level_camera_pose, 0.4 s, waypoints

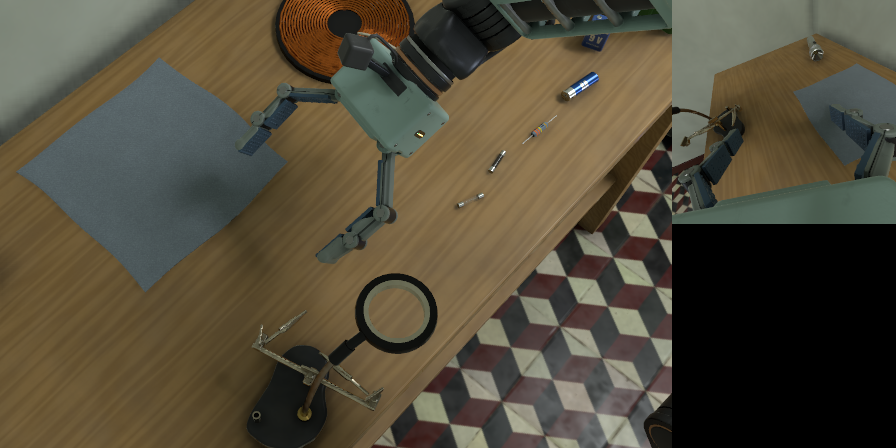R -42 744 380, -70 53 -48, -57 0 82, 138. Camera 829, 2 90 43, 100 -2 0
R489686345430553452443500582138

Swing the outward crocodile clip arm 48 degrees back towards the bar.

R481692338430554453444500583138
